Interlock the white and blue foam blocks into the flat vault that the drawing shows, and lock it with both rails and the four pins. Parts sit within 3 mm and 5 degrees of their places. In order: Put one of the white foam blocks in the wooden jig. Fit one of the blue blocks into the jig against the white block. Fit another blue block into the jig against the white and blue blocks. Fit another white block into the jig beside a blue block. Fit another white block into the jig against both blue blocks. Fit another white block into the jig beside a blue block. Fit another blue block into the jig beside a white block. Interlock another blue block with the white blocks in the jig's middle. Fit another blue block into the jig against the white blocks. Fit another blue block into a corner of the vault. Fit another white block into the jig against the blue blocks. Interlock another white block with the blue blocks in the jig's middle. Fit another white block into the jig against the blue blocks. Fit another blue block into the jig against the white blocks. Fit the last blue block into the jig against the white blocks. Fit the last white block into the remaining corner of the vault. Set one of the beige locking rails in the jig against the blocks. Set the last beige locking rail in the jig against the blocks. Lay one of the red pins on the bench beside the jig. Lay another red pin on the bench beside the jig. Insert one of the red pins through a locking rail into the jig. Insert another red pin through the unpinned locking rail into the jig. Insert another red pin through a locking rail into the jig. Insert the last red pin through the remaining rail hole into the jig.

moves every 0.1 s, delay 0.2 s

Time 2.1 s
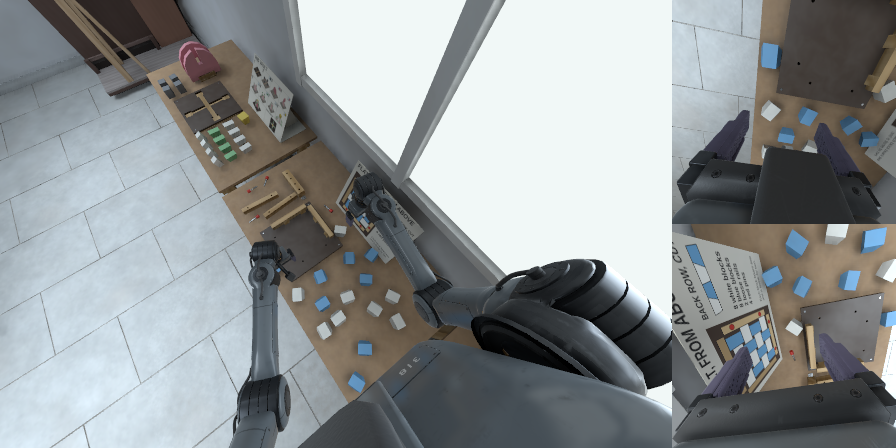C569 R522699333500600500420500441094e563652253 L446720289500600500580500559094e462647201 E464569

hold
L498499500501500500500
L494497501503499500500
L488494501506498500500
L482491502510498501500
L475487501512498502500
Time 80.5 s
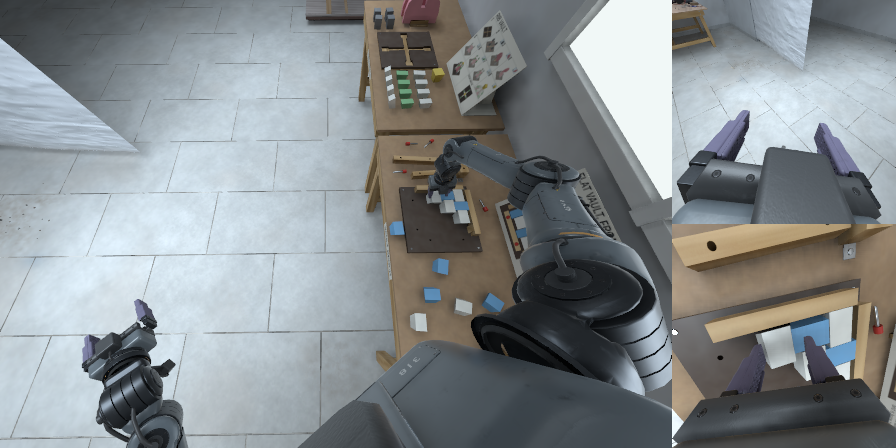C569 R612717366526597501597474500055e611605310 L372645244428544555566517573094e453642136 E464569

R490499446503524504500
R490500439503527504500
R488500437503528504500
R487500435503529504500
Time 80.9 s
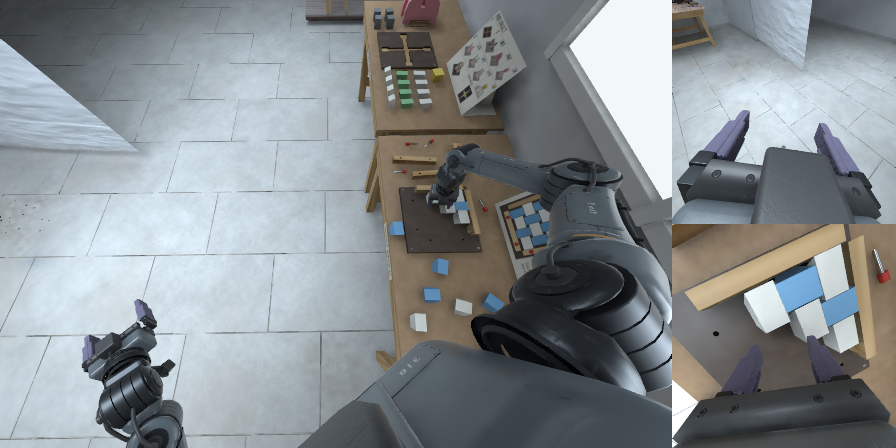C569 R609715349522597498594478474063e623599304 L372645244429544555566517573094e452642136 E464569

R488500435503529504500
R488500436504529505500
R488500436504529505500
R488500436503529504500
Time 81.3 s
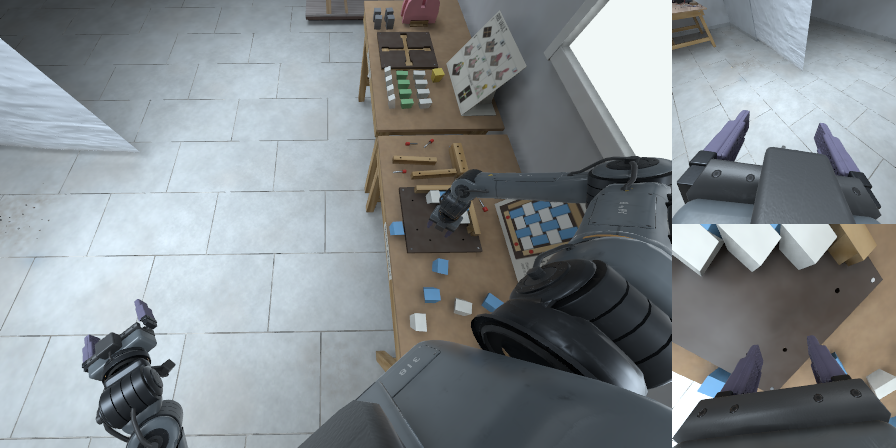C569 R604715321515599495575485435063e632588299 L372645244429544555566517573094e452642136 E464569

R488500437503529504500
R488500437504529504500
R488500438504528504500
R489502443503525504500
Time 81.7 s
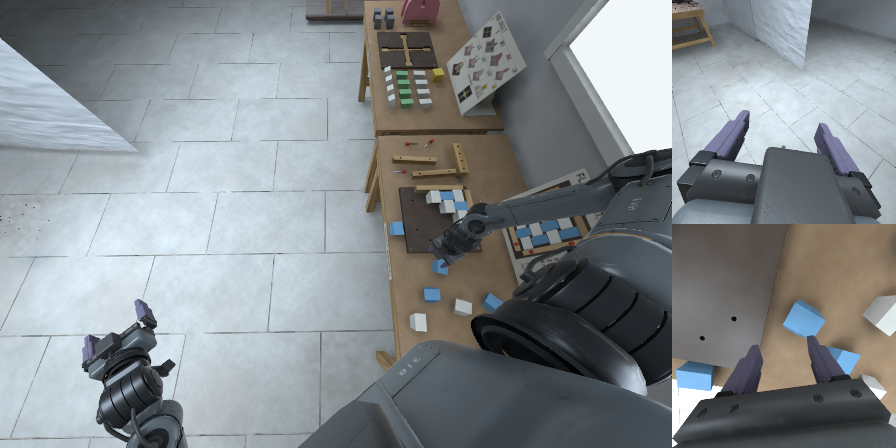C569 R598715293507600496540493409063e635581297 L372645244428544555566517573094e452642136 E464569

R491504451502521503500
R494508467501513502500
R497512482501506501500
R499509493
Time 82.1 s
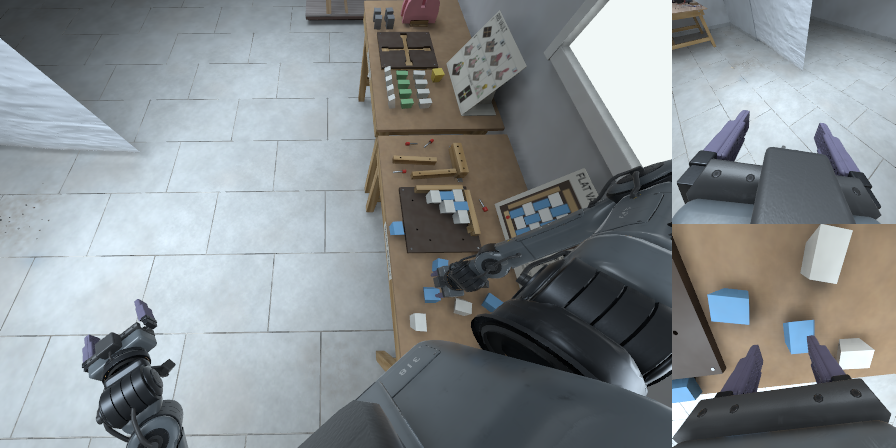C569 R594715268501600499503499400063e638585293 L372645244428544555566517573094e452642136 E464569

R499504498
R499501500
hold
hold
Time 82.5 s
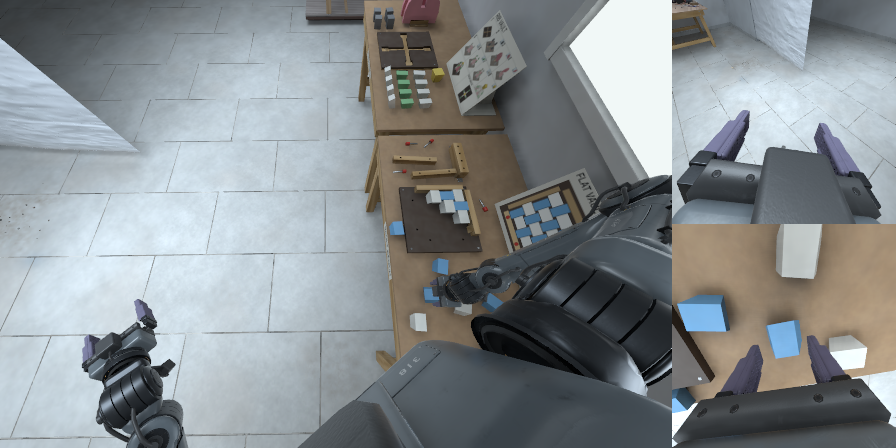C569 R593719263500600500498500400063e638590289 L372645244428544555566517573094e452642136 E464569

R500504500
R500510500
R500516500
R499519500
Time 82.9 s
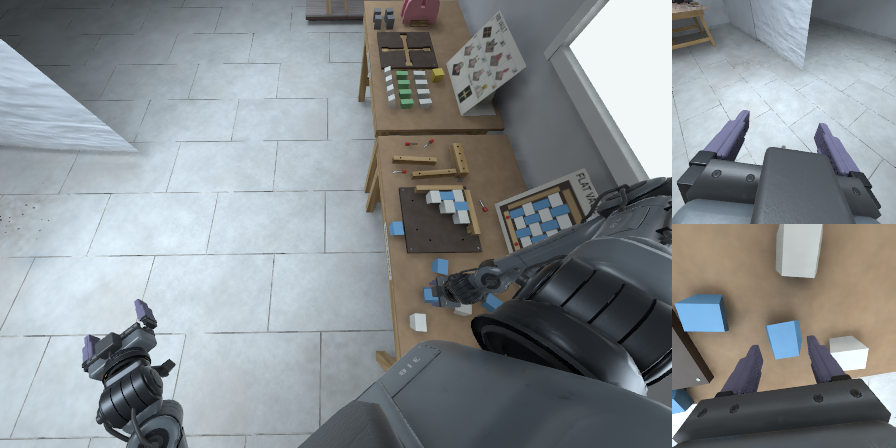C569 R593720263500600500498500400063e638591289 L372645244428544555566517573094e452642136 E464569

R500515500
R500510500500500501460
R500506500500500501460
R500503500500500500460
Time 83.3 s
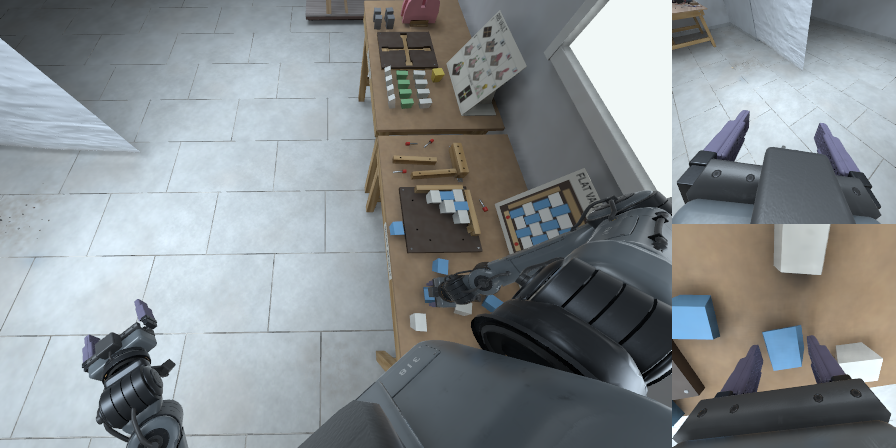C569 R592727263500600500498500400063e638597286 L372645244428544555566517573094e452642136 E464569

R500501500500500500460
R500501501500500500460
R500501501500500500490
R500501500500500500490
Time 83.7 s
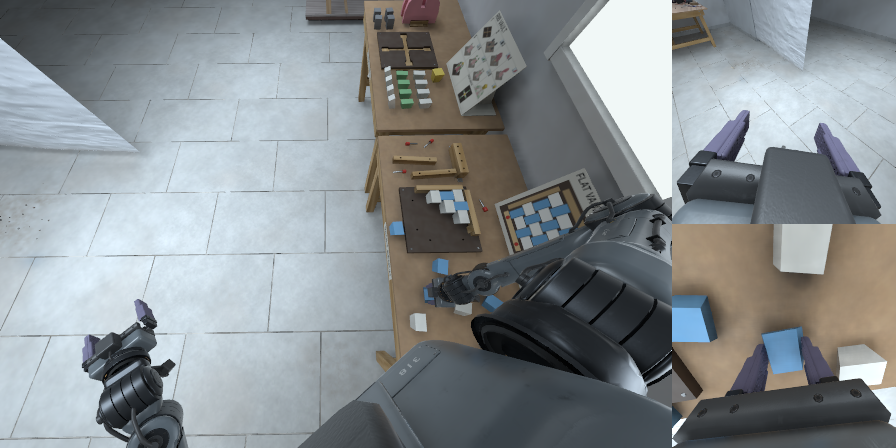C569 R592729263499600500498500400047e638598285 L372645244428544555566517573094e452642136 E464569

R500501500500500500490
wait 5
R501493501
R501483501500499499500
R500471502
R500464504
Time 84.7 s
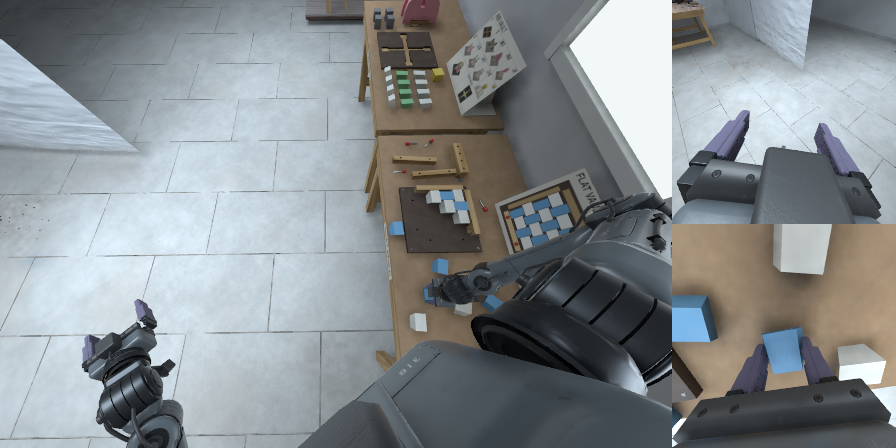C569 R592728263499600500498500400047e638597286 L372645244428544555566517573094e452642136 E464569

R501469514
R502480527
R502490542
R502497553500499500500
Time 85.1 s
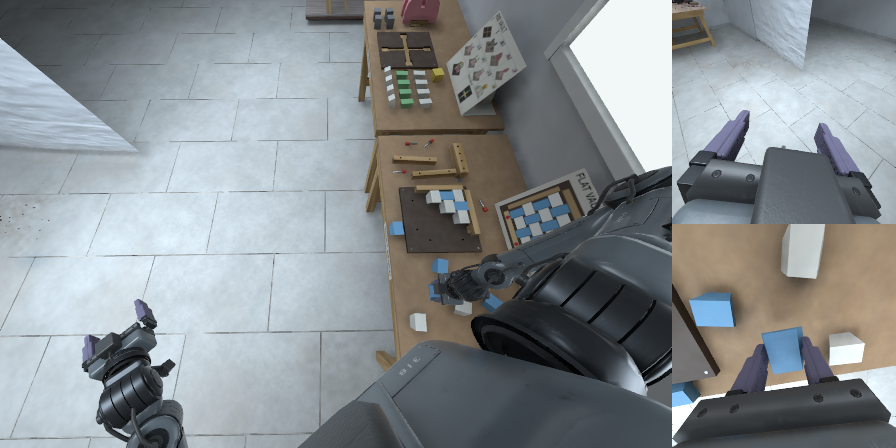C569 R593715265500600500499500400047e638585292 L372645244428544555566517573094e452642136 E464569

R503500560
R503500562
R503500562
R503500561500499500500
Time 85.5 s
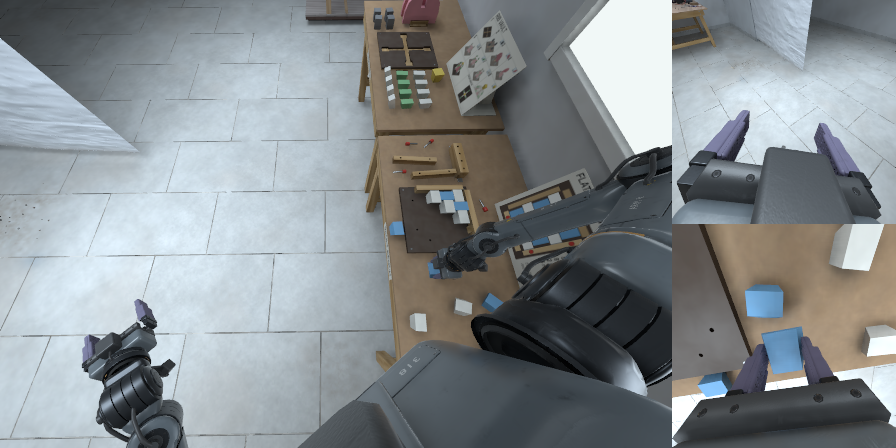C569 R594712288500600500500500400047e636578298 L372645244428544555566517573094e452642136 E464569

R502500561
R502500562
R503499562
R503499562501499500500
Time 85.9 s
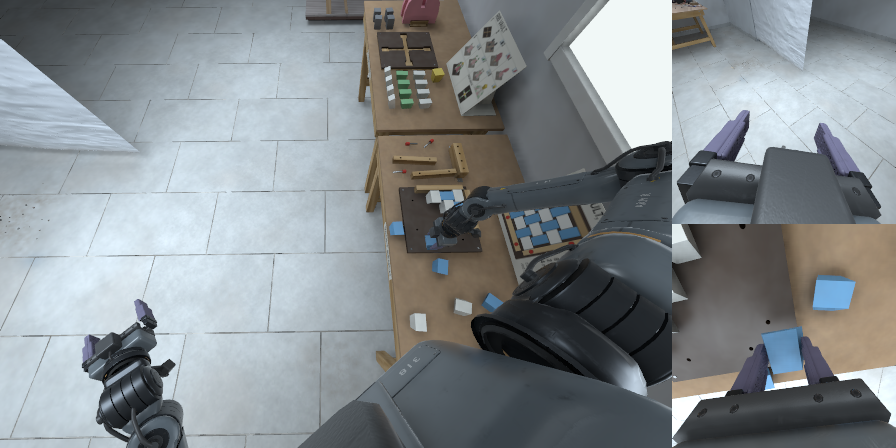C569 R595712315500600500501500400047e634580299 L372645244428544555566517573094e452642136 E464569

R503500562
R503501559e480531510
R502500552
R501500542
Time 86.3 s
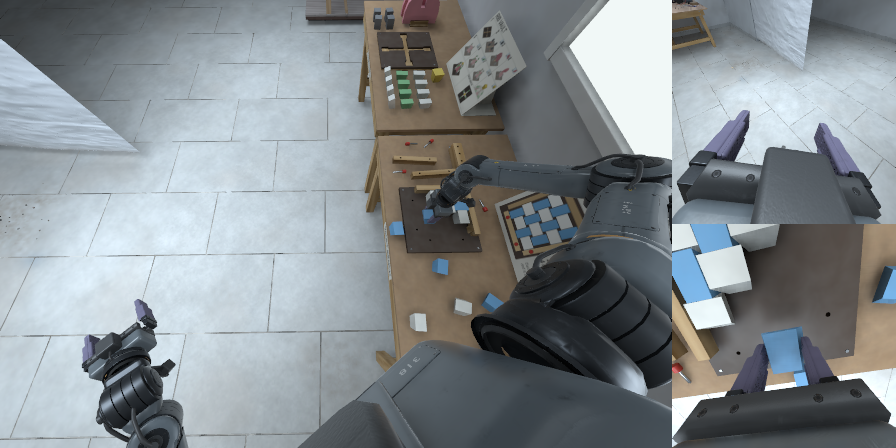C569 R596711343499600500501500400047e630591300 L372645244428544555566517573094e452642136 E464569

R502505527
R501508514500499499500
R501506505
R500503502
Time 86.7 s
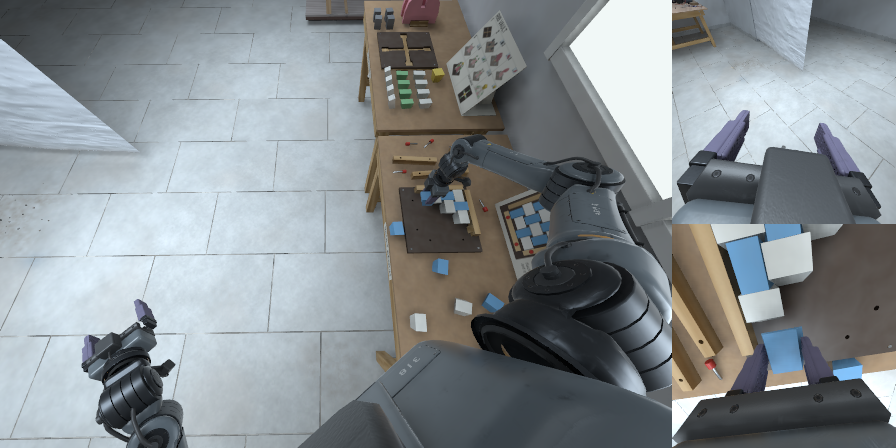C569 R597711360499600500501500400047e621601305 L372645244428544555566517573094e452642136 E464569

hold
hold
hold
R501506500
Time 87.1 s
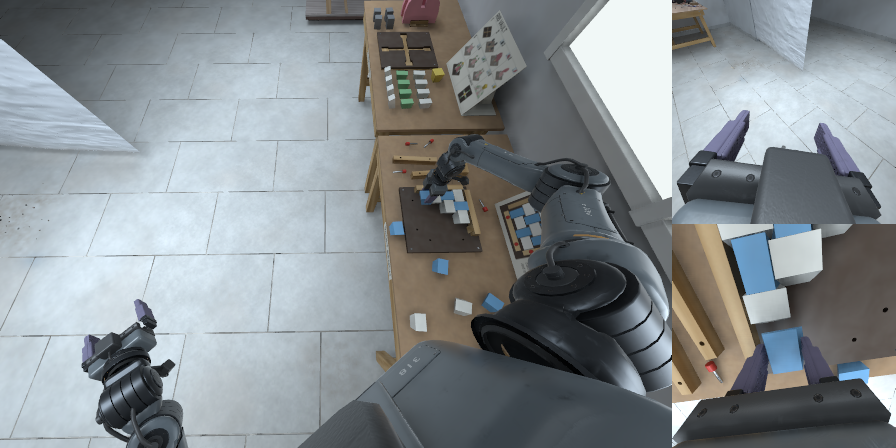C569 R597714362500600500502500400047e619603306 L372645244428544555566517573094e452642136 E464569

R501514500500501500500
R500519499
R500520499
R502516500
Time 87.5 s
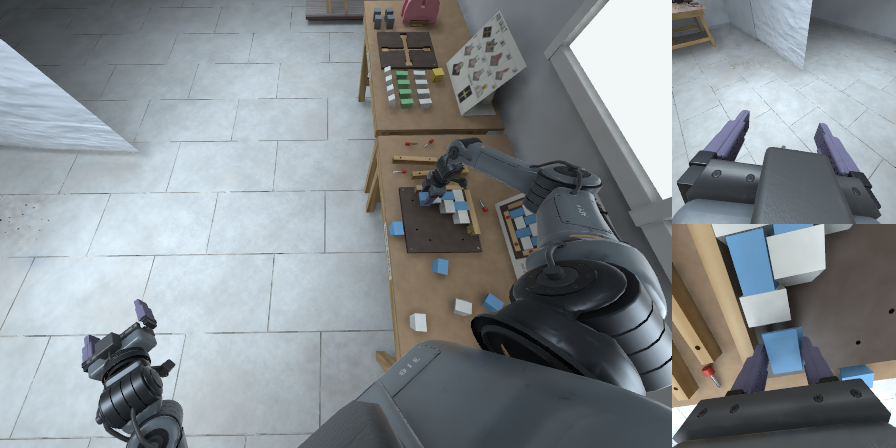C569 R597718362500600500501500400047e617605306 L372645244428544555566517573094e452642136 E464569

R503510500501500501514
R503504500501500501508
R501502500500500500500
hold
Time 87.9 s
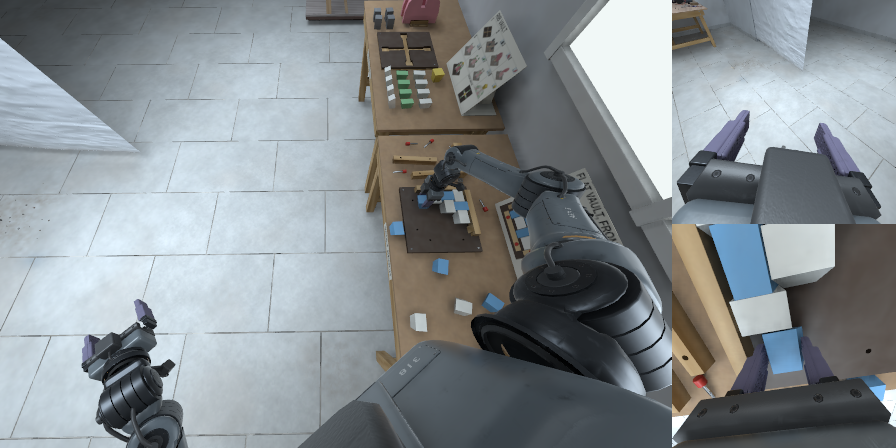C569 R598724362499600500501500400047e614609306 L372645244428544555566517573094e452642136 E464569

R499500500
hold
R501499500502500500500
R502496501509500500500
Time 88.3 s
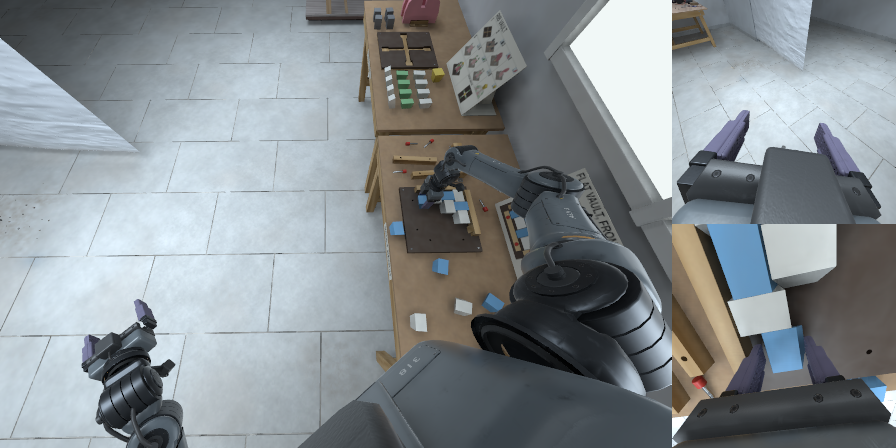C569 R598724362500600500501500400055e614609306 L372645244428544555566517573094e452642136 E464569

R502493500517500500500
R501492500517500500500
R499493503514500501500
R498496511508500501500
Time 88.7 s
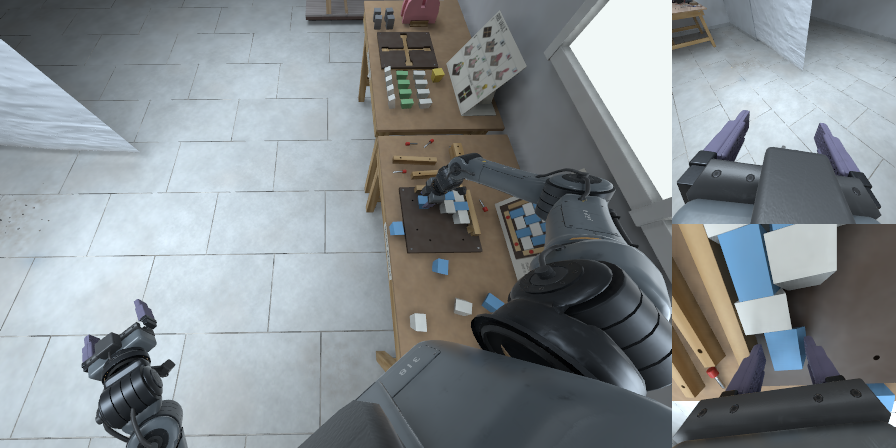C569 R599722363500599514501514401055e622605301 L372645244429544555566517573094e452642136 E464569

R499499515
R499500513
R500498506
R501492501
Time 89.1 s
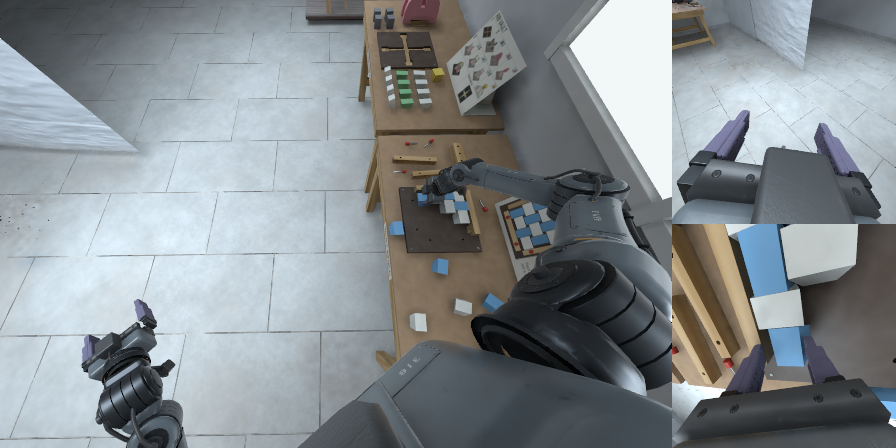C569 R598720367499597526501526403055e625602300 L372645244428544555566517573094e452642136 E464569

R502485497500498500508
R506486487500492499500
R512493474499484498500
R518498459499475496500
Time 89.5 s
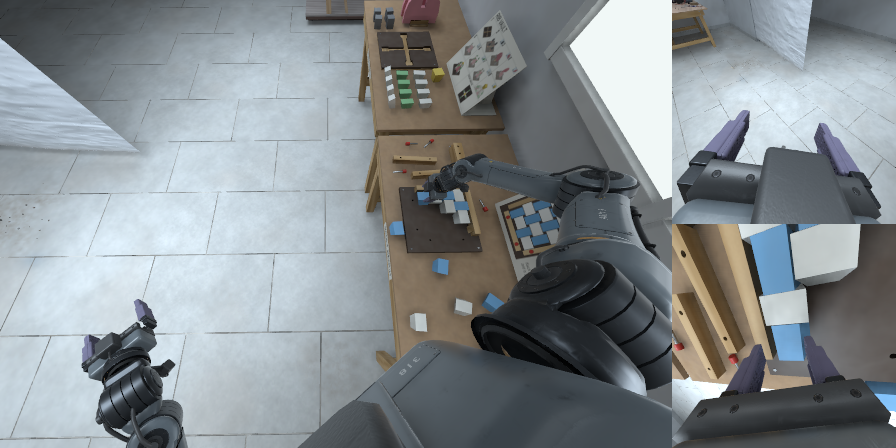C569 R599716367499596526504526404055e626599300 L372645244428544555566517573094e452642136 E464569

R523499449499468496500
R526500443498464495500
R527500440498462495500
R527500440498462496500
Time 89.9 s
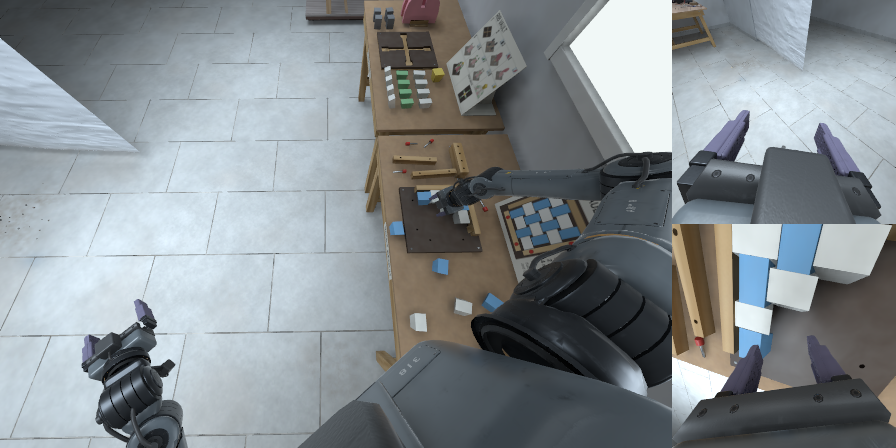C569 R607715348494597523544523413063e633585299 L372645244429544555566517573094e452642136 E464569

R528500440498462495500
R528500440498462495500
R527501440498462495500
R528501440498462495500
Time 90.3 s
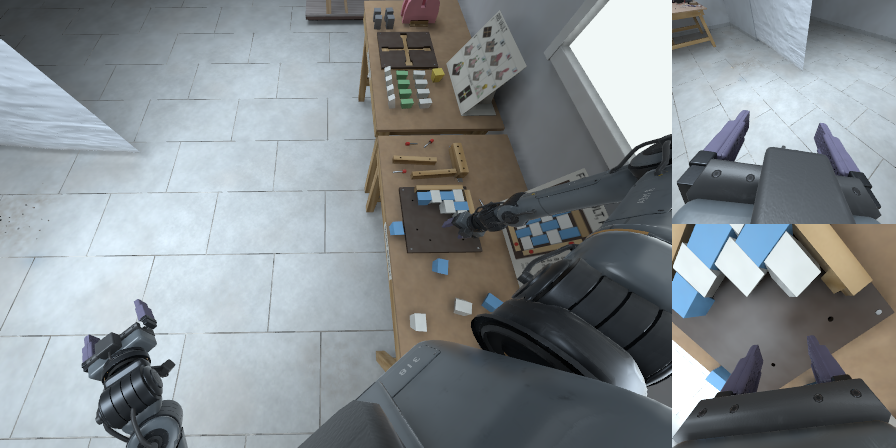C569 R620715321491598516586516452063e635572299 L372645244429544555566517573094e452642136 E464569

R528500439498462495500
R529500440499462495500
R528500440499462495500
R528500440498461495500
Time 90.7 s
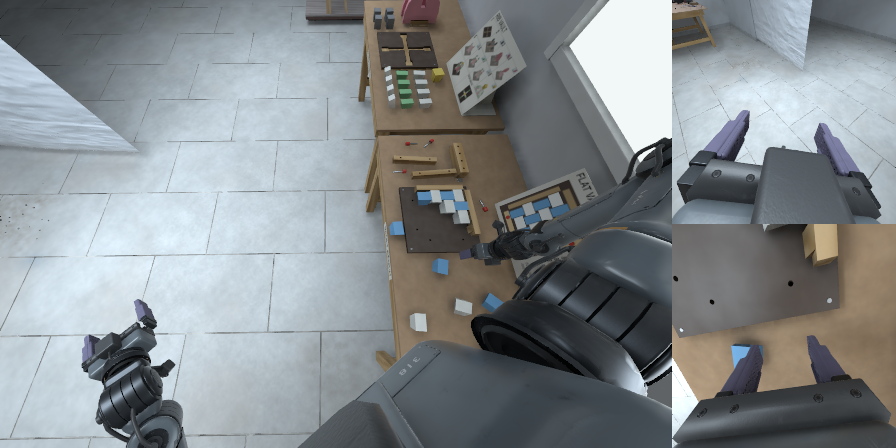C569 R632715295492599508599508507063e636570299 L372645244428544555566517573094e452642136 E464569

R528501441498462495500
R527502446498466496500
R523504453498472496500
R515509469499482497500
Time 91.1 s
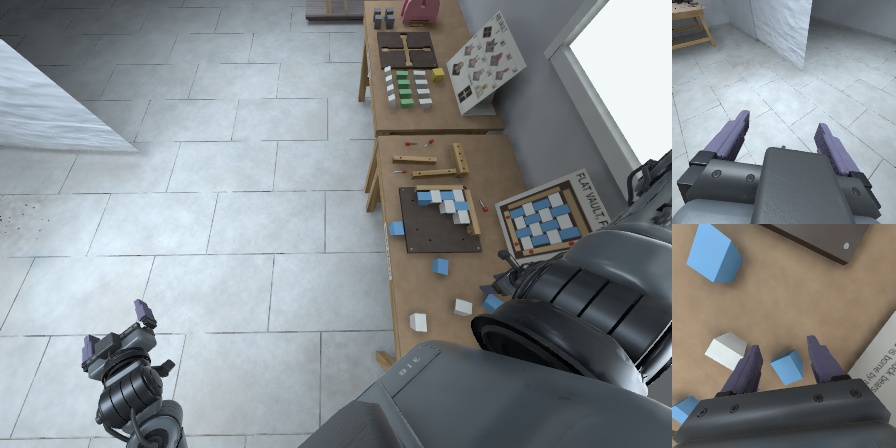C569 R644715268497600502580502560063e638574295 L372645244429544555566517573094e452642136 E464569

R508512483500492499500
R503509493
R502503497
R501501500500500500500
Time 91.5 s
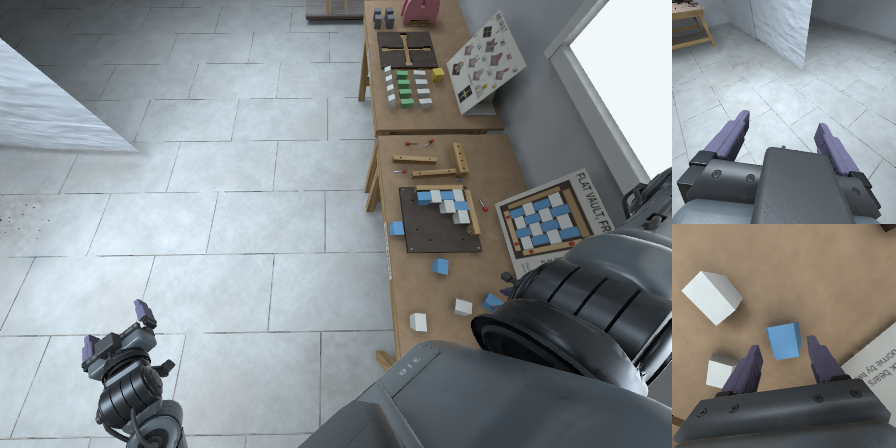C569 R650718257500600500564500576063e641581289 L372645244428544555566517573094e452642136 E464569

hold
hold
hold
R500509500
R500517500
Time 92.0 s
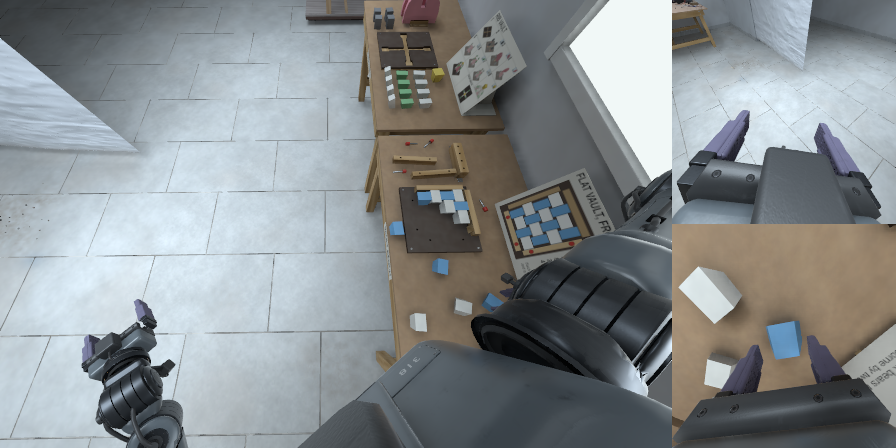C569 R650719256499600500564500577063e641582288 L372645244428544555566517573094e452642136 E464569

R499520500500499499500
R500517500500499499460
R501511500500500500460
R501505500500500500460
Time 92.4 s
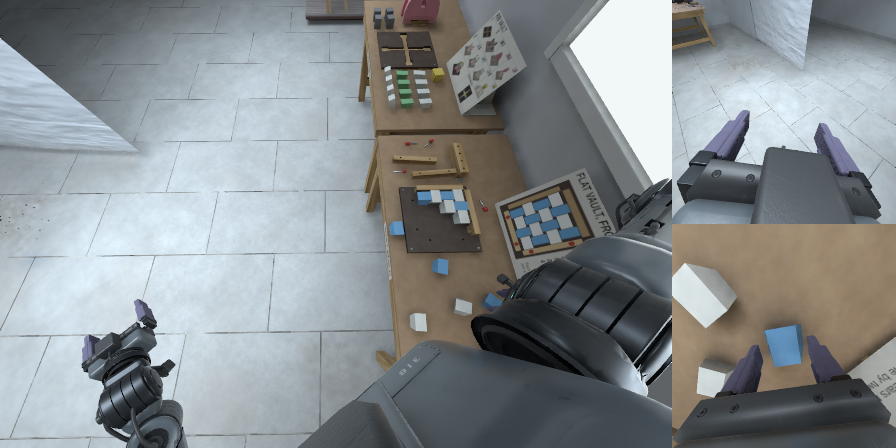C569 R651724256500600500564500577063e642586285 L372645244428544555566517573094e452642136 E464569

hold
hold
R500500500500500500460
R500500500500500500490
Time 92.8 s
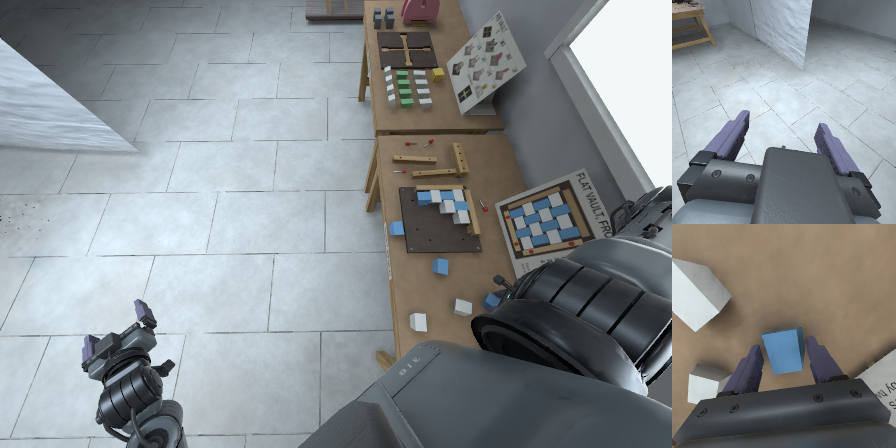C569 R651728256500600500564500577053e642589284 L372645244428544555566517573094e452642136 E464569

R500500500500500500490
R500500500500500500490
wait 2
R500492500
R499481500
R500469502499502500500
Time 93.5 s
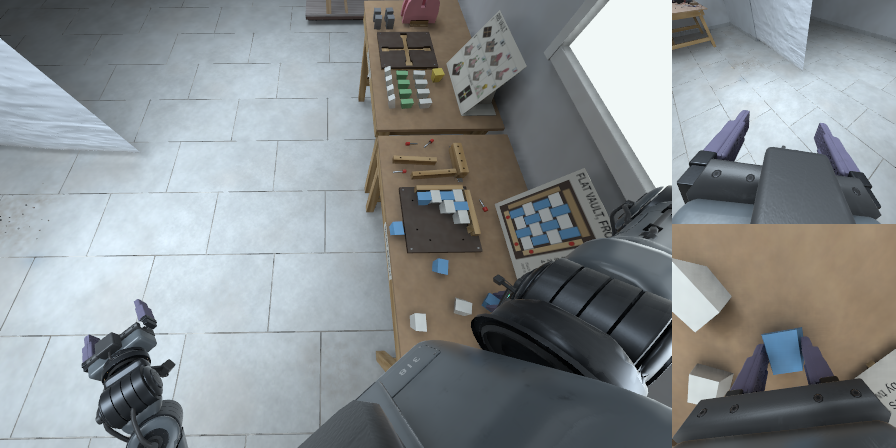C569 R651728256500600500564500577047e642589284 L372645244428544555566517573094e452642136 E464569

R499463505499504500500
R494470514500510501500
R489482524500518501500
R484493536500527500500
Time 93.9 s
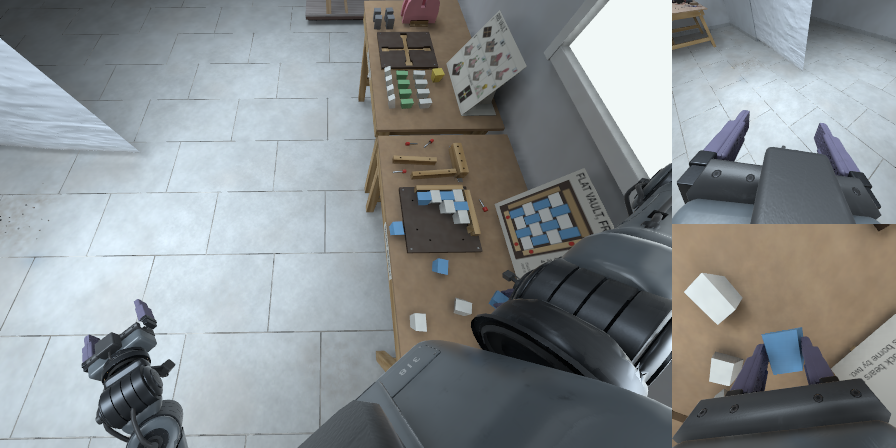C569 R650714258501600499567500574047e640579290 L372645244428544555566517573094e452642136 E464569

R481498545500533500500
R478500550500537500500
R478500551500538500500
R478500551500538500500
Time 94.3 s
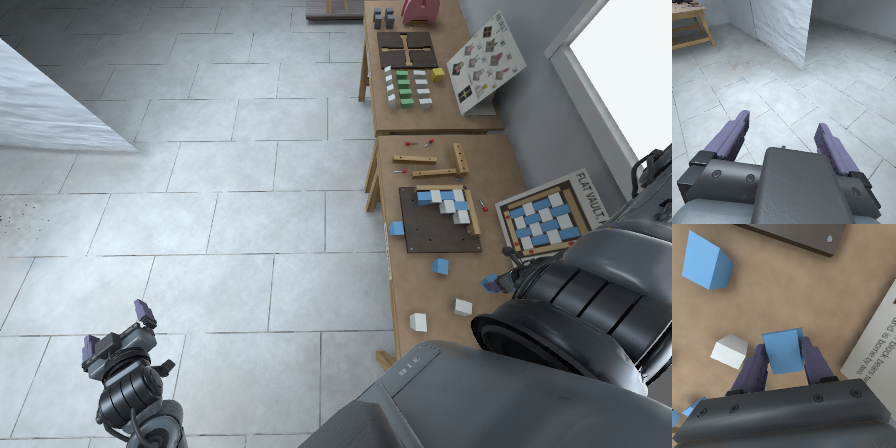C569 R643711275500600500592500539047e637571297 L372645244428544555566517573094e452642136 E464569

R478500551500538500500
R478500551500538500500
R479500551499538500500
R478500551499538500500
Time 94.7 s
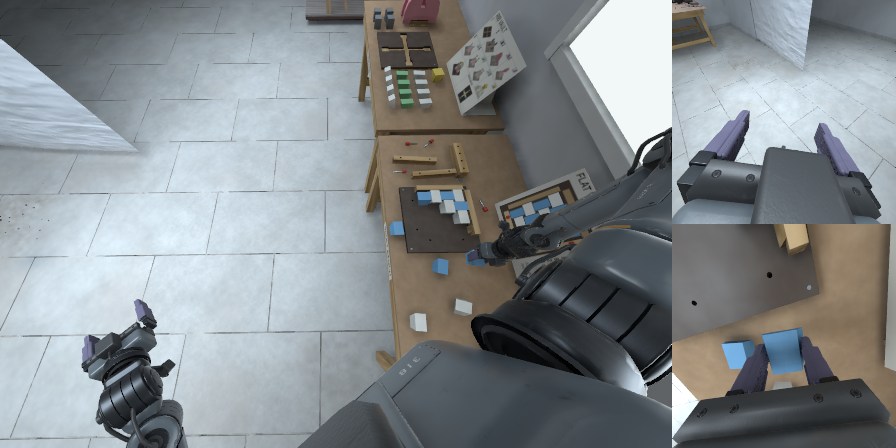C569 R633711297499600500598501482047e634566300 L372645244428544555566517573094e452642136 E464569

R478500551500538499500
R478500551500538499500
R478501551500538500500
R479500550500538500500
